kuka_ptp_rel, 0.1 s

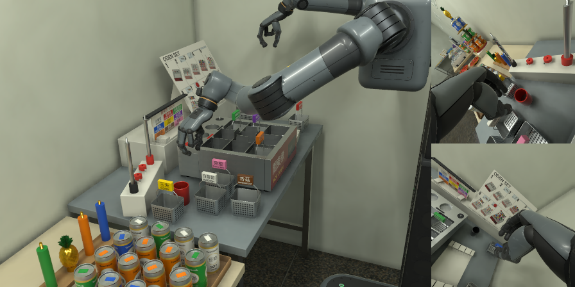R joints 5 83 1 121 66 -68 35, 544 -388 414, 0 -1 -100, 100 0 0, 27, tips 17 25 124, 25 68 124, 6 68 125, -13 40 66. L joints 47 42 -66 91 30 -99 122, 608 216 190, 0 0 -100, -42 -91 0, 27, tips 17 -25 123, 26 -69 125, 6 -68 125, -13 -40 67. Torso joints 786. Base. Camera 3 1278 741, 40 -82 -40, -91 -42 -5

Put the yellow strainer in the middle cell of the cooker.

R: GRIP(27.2)
L: PTP_REL {A1 -0.40, A2 0.28, A3 1.81, A4 -3.64, A5 0.96, A6 0.10, A7 0.83}
